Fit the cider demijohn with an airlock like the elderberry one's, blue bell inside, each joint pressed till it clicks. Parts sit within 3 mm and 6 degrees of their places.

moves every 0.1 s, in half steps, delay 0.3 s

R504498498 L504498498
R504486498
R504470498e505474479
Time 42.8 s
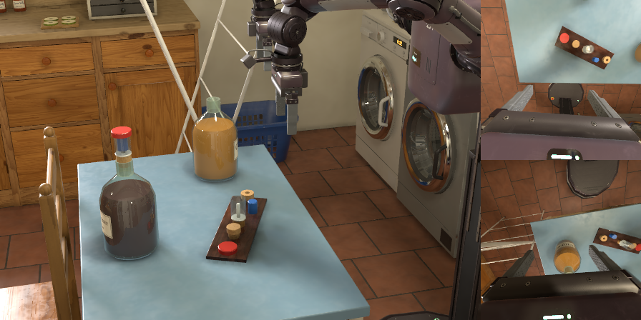C524 R514647739500600500515500401110e581561770 L523646619500600500485500599110e581562573

R504448498e510462472 L504500498
R504430498
R504432498
R504448498
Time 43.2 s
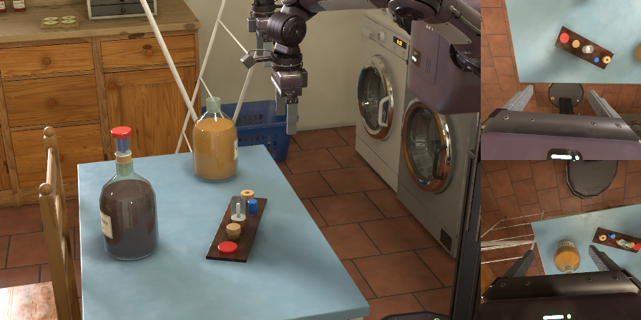C524 R514641739500600500515500401110e583556767 L523646619500600500485500599110e581562573

R502470499e502480478
R502488499
hold
hold
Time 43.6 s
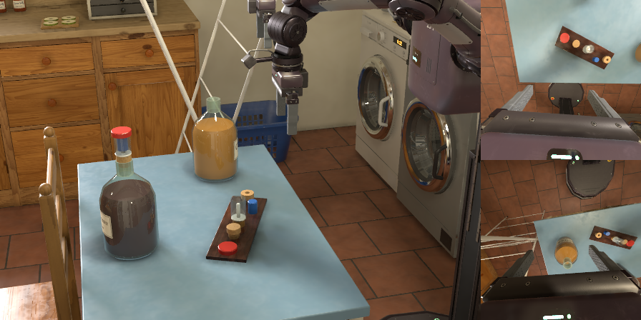C524 R514630739500600500515500401110e586552765 L524646619500600500485500599110e581562573

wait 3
R505498497
R507496496
R505496497
hold
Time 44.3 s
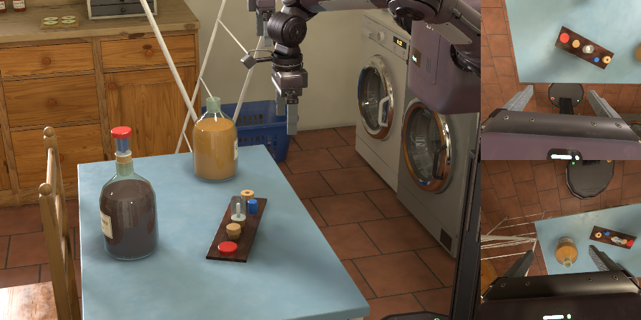C524 R514629739500600500515500401110e586551763 L523646619500600500485500599110e581562573

hold
R504500498 L502500499
R504510498e493510495 L502510499e497512504
R504526498e493528495 L504526498e496530502
R502540499e493540495 L504540498e496542502
R501548497e492544498 L502550499e494548501
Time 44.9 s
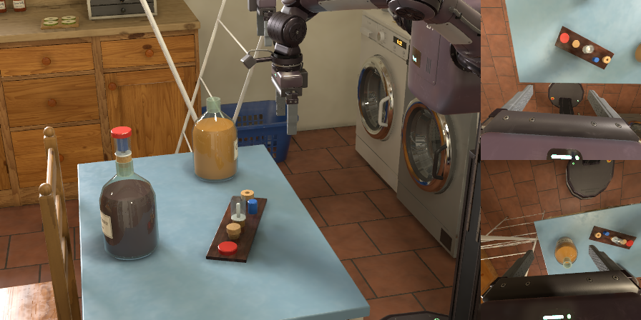C524 R514629739500600500515500401110e586551763 L523646619500600500485500599110e581562573

R504546498e492542498 L502548499e494546501
R504540498e494540497 L504540498e496542502
R504536498e495540496 L504536498e499540503
R504526498e495536491 L504528498e500536504
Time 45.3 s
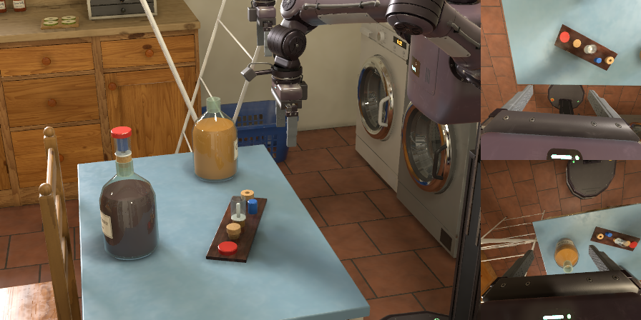C524 R514638739500600500515500401110e586559764 L523654619500600500485500599110e581570573

R504510498e497522490 L504512498e500522504
hold
hold
hold
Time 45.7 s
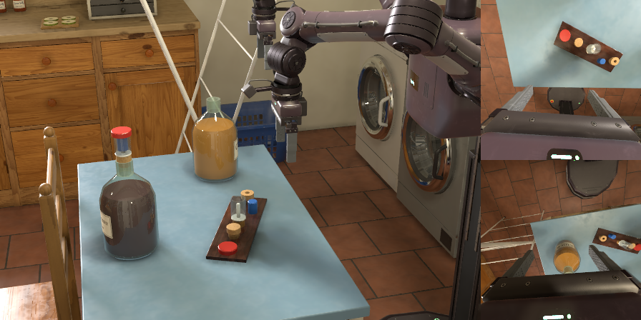C524 R514646739500600500515500401110e586567764 L523663619500600500485500599110e581579573

hold
hold
B501502506
B504506517
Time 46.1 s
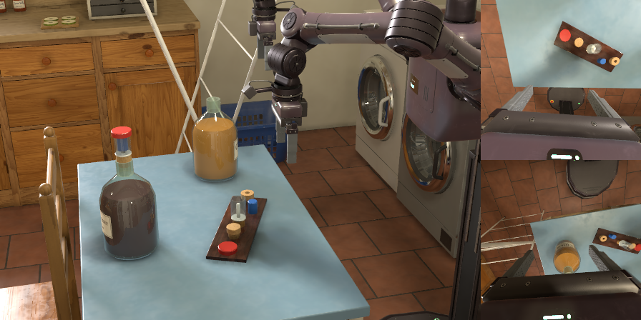C524 R514646739500600500515500401110e586568763 L524663619500600500485500599110e581580573

B507511530
B509515542
B511519553
B513523562
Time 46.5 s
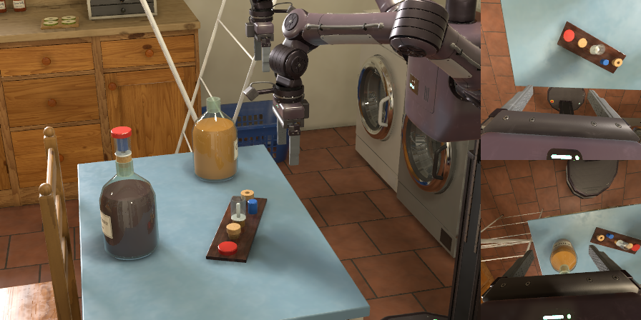C524 R511646734500600499518499402110e584568761 L525663614500600499482501598110e583580570

B515525568
B515526571
B515527573
B515527573
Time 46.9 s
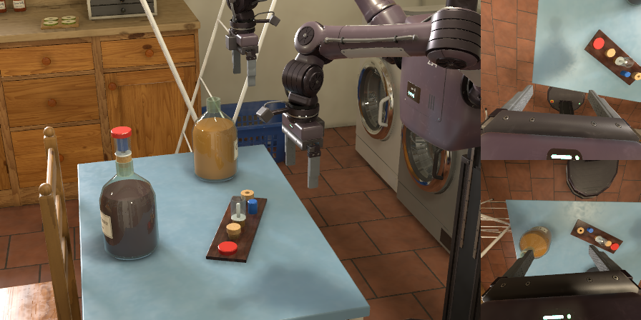C524 R498646699500600500535500406110e566568741 L531663584500600500465500594110e595580553

B514525570
B513523564
B511520556
B510517546
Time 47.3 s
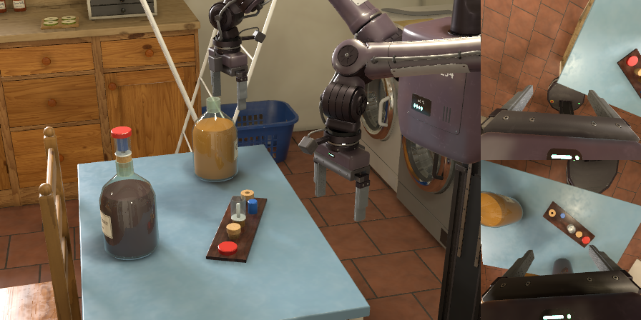C524 R490646653500600500555500417110e547568710 L548663548500600500445500583110e618580532

B508513536
B505508524
B502503511
hold
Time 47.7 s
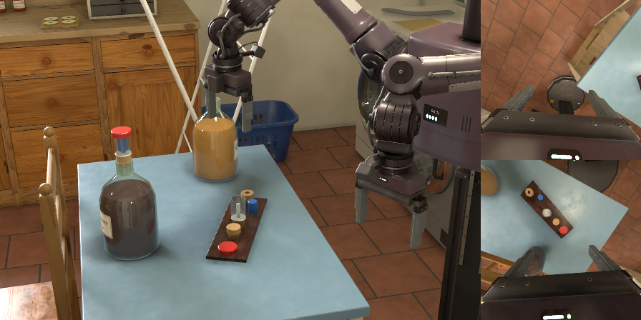C524 R491646619500600500568500427110e537568682 L566663525500600500432500573110e638580520

hold
hold
hold
hold
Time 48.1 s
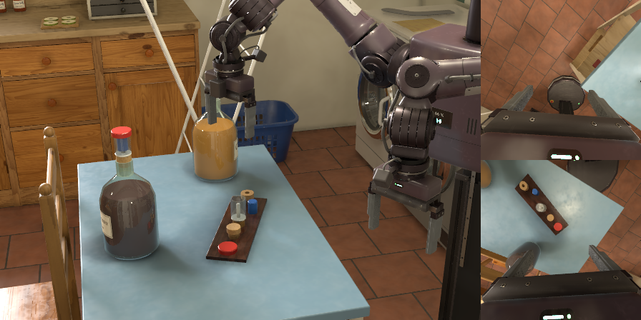C524 R492646613500600500570500429110e536568675 L570663521500600500430500571110e644580518

hold
hold
hold
R505506518500500500460
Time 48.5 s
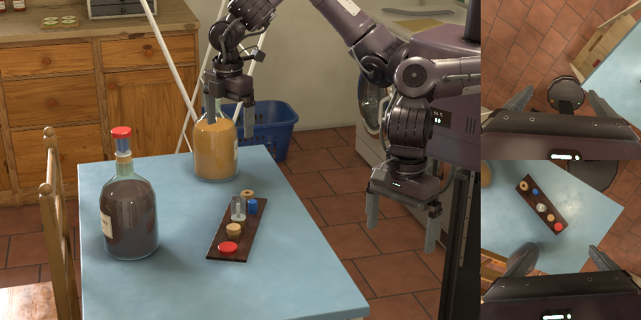C524 R491646613500600500570500429110e536568675 L569663521500600500430500571110e643580518

R508514535500500500460e508502523
R512526555500500500460e513504541
R514540572500498500460e512516555
R515550581500488500463e517514557
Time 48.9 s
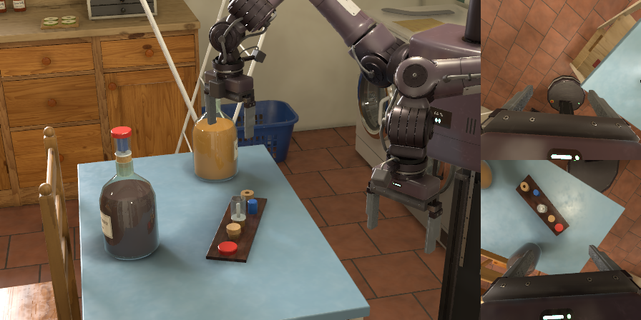C524 R492648615500600500570500429110e536569676 L569663521500600500430500571110e643580518

R514554584501478502500e521516555
R515556581501474502500e516524555
R515558578500472500500e515530553
R515560578500472500500e517526548
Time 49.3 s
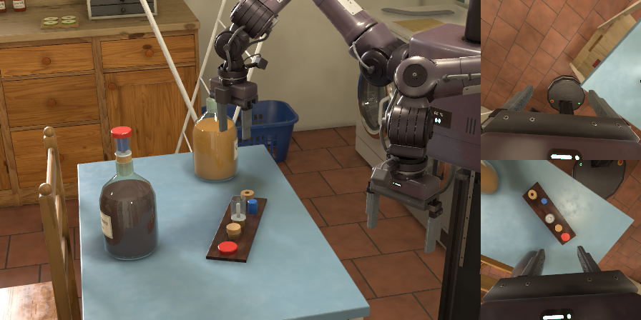C524 R494659634500600500576500435056e541572692 L569663521500600500430500571110e643580518

R515562578502472499500e519520540
R514564576503472501500e521514530
R515568574501474502500e519510522
R513570570500474500500
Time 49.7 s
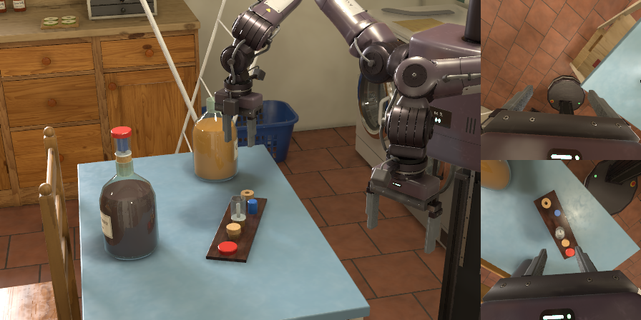C524 R497671649500600499587499451056e544577702 L569663521500600500430500571110e643580518

R513572566500472500500
R512578560501472502500
R510582552501474502500
R509584541501478502500
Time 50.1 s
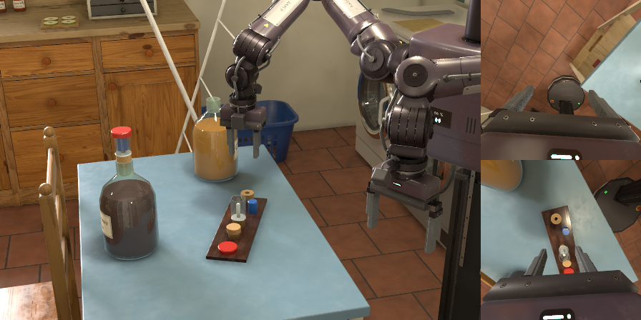C524 R499687665500600499596499470056e549580708 L569663521500600500430500571110e643580518

R506578528500484500500
R506562515500492500500
R504542507
R504518503
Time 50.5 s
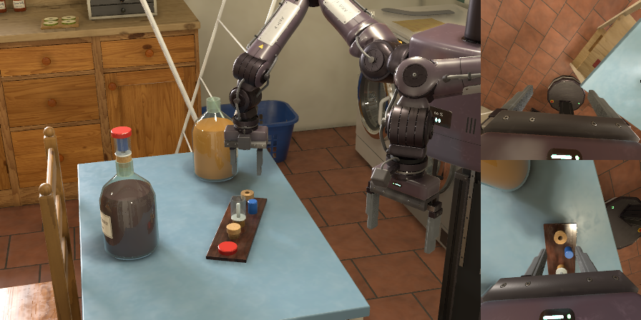C524 R501705675500600500599500489056e546584709 L569663521500600500430500571110e643580518

R503502501
hold
hold
hold
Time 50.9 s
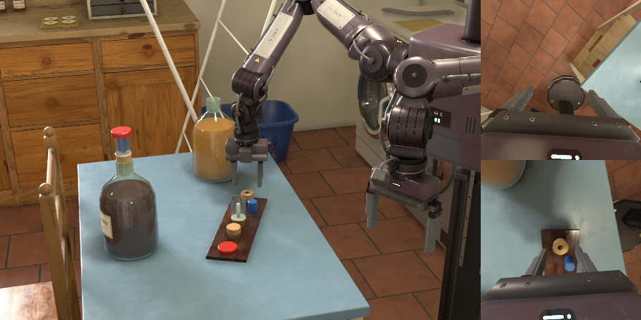C524 R501713677500600500600500491056e542589709 L569663521500600500430500571110e643580518

hold
R502498499
hold
R502498499
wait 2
R502516504
R502534504
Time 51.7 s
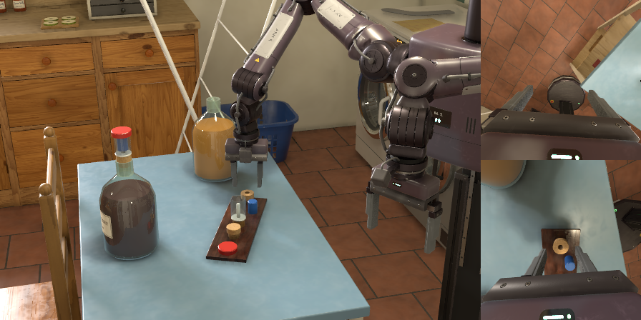C524 R501713676500600500600500491056e542589709 L569663521500600500430500571110e643580518

R503536501
R501526502
R503514501
hold
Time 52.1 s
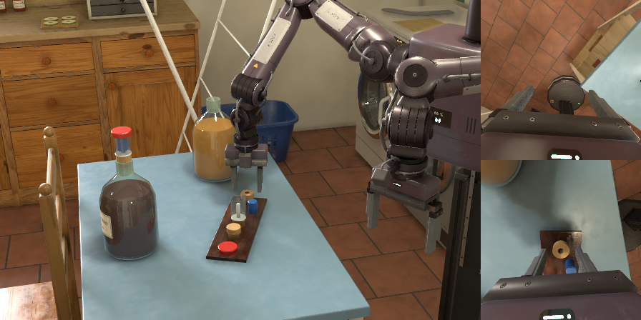C524 R501718677500600500600500491056e540592709 L569663521500600500430500571110e643580518

R504498500
R503498501501500502460
R503498501501500502460
R503498501500500500460
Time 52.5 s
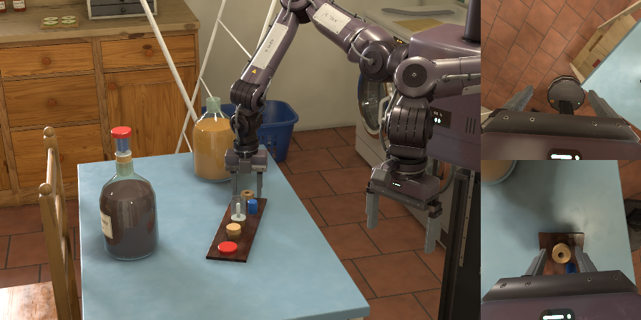C524 R501721677500600500600500491056e539595709 L569663521500600500430500571110e643580518

hold
R502498499500500500460
R502498499500500500463
hold
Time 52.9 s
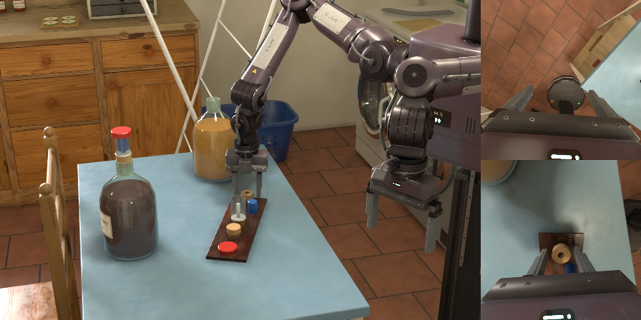C524 R501721677500600500600500491037e539595709 L569663521500600500430500571110e643580518

hold
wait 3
R503478501
R503454501
R501426506
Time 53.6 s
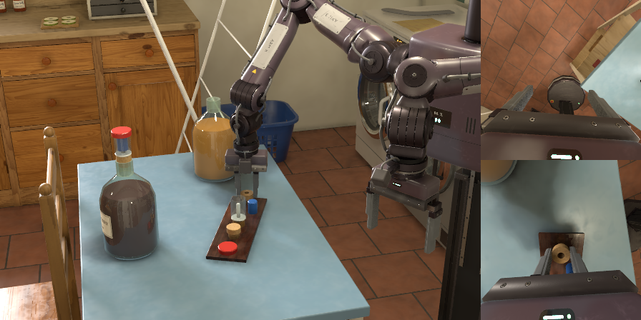C524 R500721677500600500600500491034e539595709 L569663521500600500430500571110e643580518

R498408513
R493398520
R490398531e547442490
R484404541e545448487
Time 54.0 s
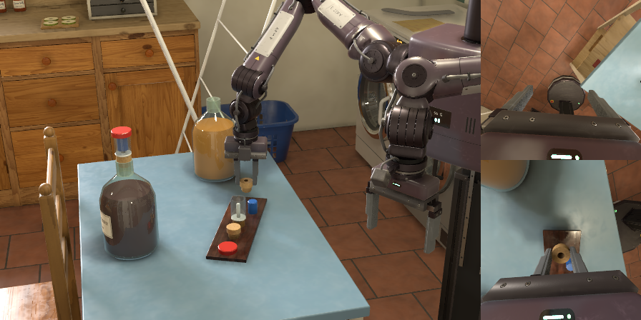C524 R500710678500600500600500491034e543588709 L569663521500600500430500571110e643580518

R479408548
R476414556e532476496
R474418565e525498512
R470426571e513506511
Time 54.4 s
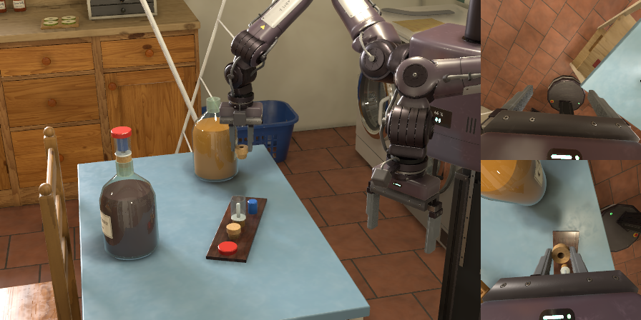C524 R497688685500600500600500491034e555575707 L569663521500600500430500571110e643580518

R468432575e499496494
R467438577
R466442580
R465448585 L504500498
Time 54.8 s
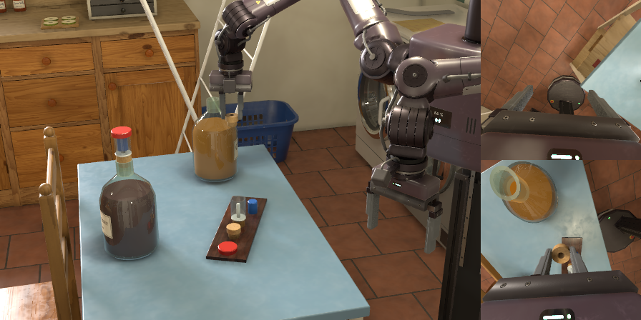C524 R490670700500600499600500491034e561572708 L569663521500600500430500571110e643580518

R465456585
R470472574
R476486556
R486500533
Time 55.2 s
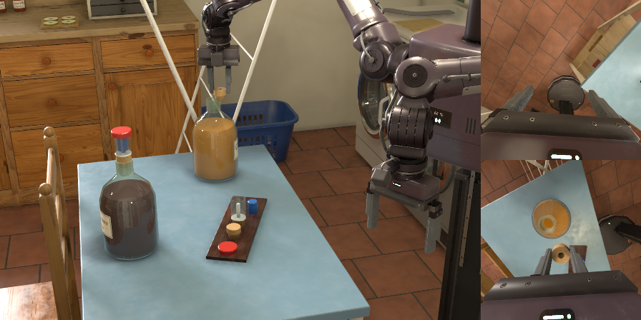C524 R481658718500600500600500491034e557570704 L569663521500600500430500571110e643580518

R497506515
R503504505
hold
hold
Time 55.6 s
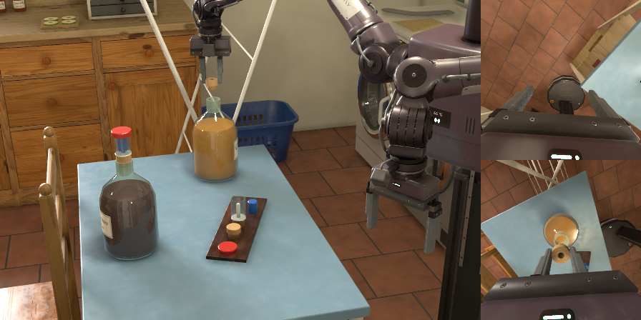C524 R476657729500600500600500491034e550572701 L569663521500600500430500571110e643580518

hold
R505518502
R506534503
R506536503
R505530502
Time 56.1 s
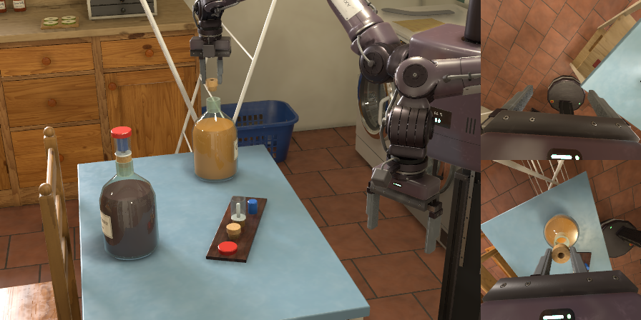C524 R476657729500600500600500491034e550572701 L569663521500600500430500571110e643580518

R504524500
R504520498
R502512499
hold
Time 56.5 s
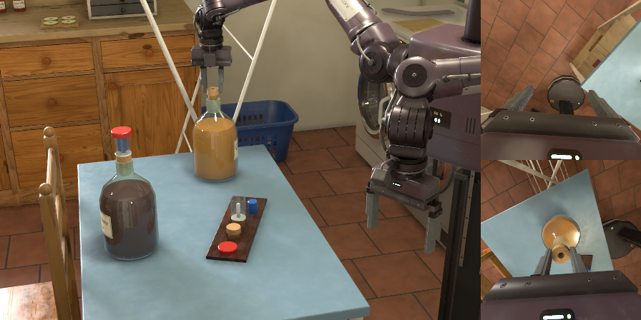C524 R477665730500600500600500491034e550575704 L569663521500600500430500571110e643580518

hold
hold
hold
R504504500
R504510500
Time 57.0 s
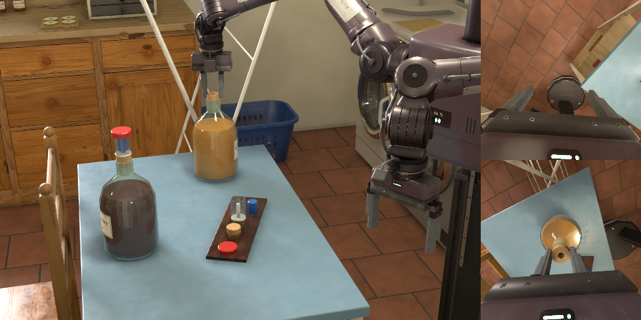C524 R477668730500600500600500491034e549577705 L569663521500600500430500571110e643580518

R504516500
R503522501
R503528501
R503532501
R503534501
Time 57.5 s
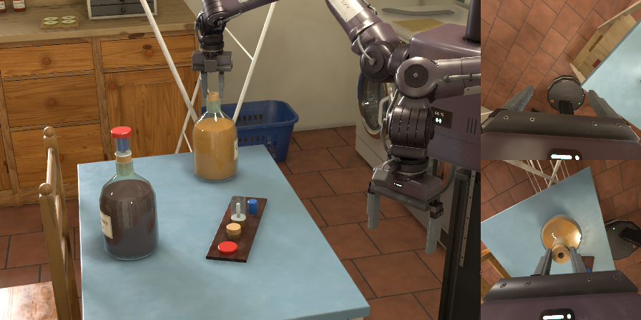C524 R477668730499600500600501491034e549577705 L570663521500600500430500571110e643580518

hold
hold
R503520501
R503508501
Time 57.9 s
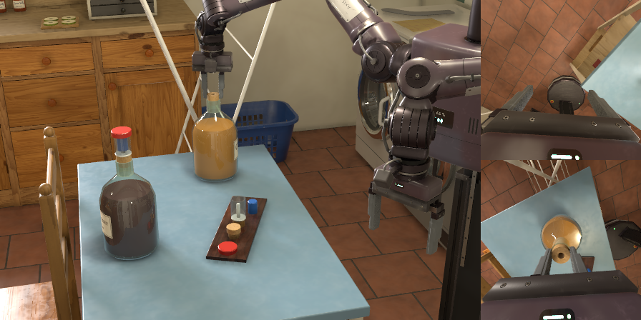C524 R477668730499600500600501491034e549577705 L570663521500600500430500571110e643580518

R503500501
R503494501
hold
hold
hold
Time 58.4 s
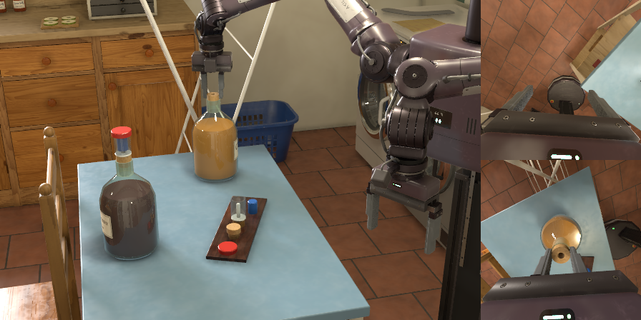C524 R477668730500600500600500491034e549577705 L569663521500600500430500571110e643580518

R503496501500500500516
R503498501
hold
hold
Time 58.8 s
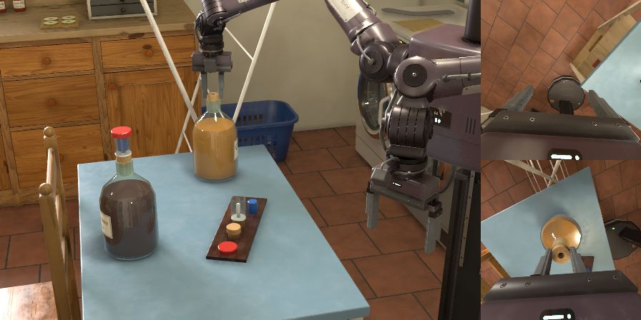C524 R477668730500600500600500491034e550577705 L569663521500600500430500571110e643580518

hold
hold
hold
hold
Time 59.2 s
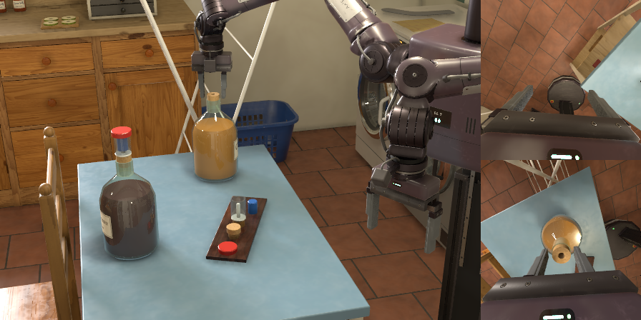C524 R477668730500600500600500491050e549577705 L569663521500600500430500571110e643580518

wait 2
R504478500500500500509
R505460493
R513462457
R522478420
R524496402
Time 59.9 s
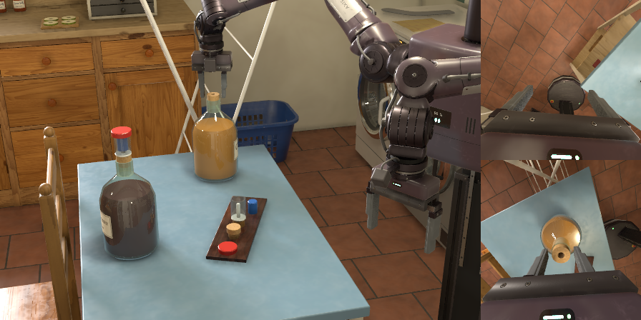C524 R477666730500600500600500491050e550576705 L569663521500600500430500571110e643580518

R524514398e516492505
R526526397
R526530397
R524534398
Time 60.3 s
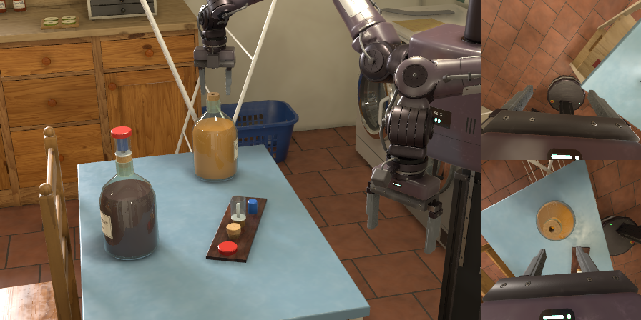C524 R480662715500600500600500491059e555571704 L569663521500600500430500571110e643580518

R525534400
R525538400
R523542401
R522546403
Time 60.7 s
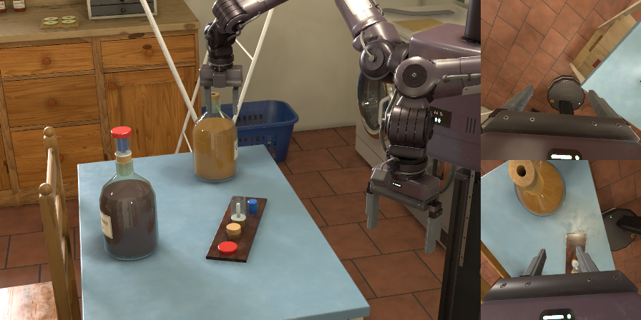C524 R485668692500600500600500491059e556573706 L569663521500600500430500571110e643580518

R523548408e448532488
R523554410e442538482
R523562412
R519570426
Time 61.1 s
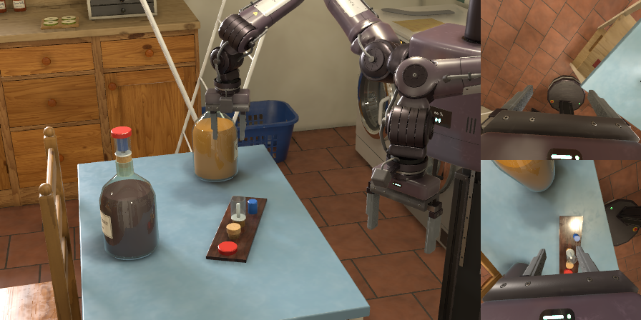C524 R490678670500600500600500491059e549579707 L569663521500600500430500571110e643580518

R516572441
R510562465
R506544485
R504522495
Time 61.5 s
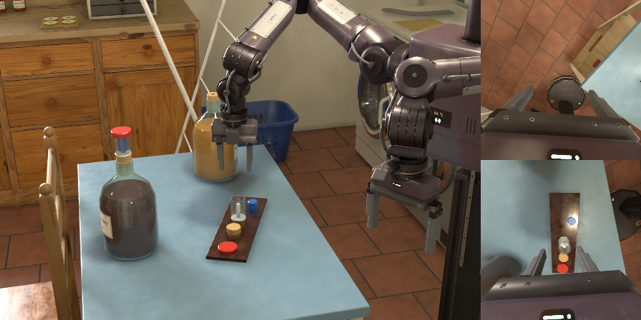C524 R494694649500600500600500491059e533592702 L569663521500600500430500571110e643580518

hold
hold
hold
R504514503
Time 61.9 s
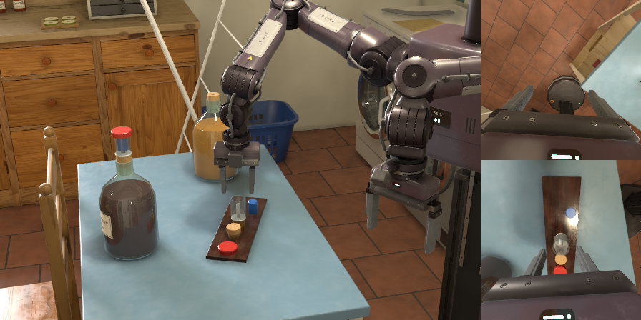C524 R495703646500600500600500490059e530597701 L569663521500600500430500571110e643580518

R504530503
R504540503e484520488
R502542504
R504534503
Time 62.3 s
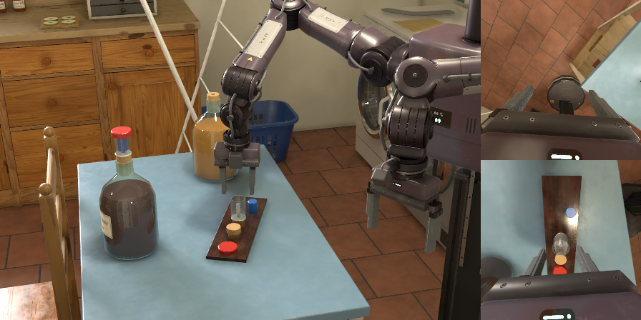C524 R495704646500600500600500491059e530598701 L569663521500600500430500571110e643580518

R504522500
R503510501
hold
hold
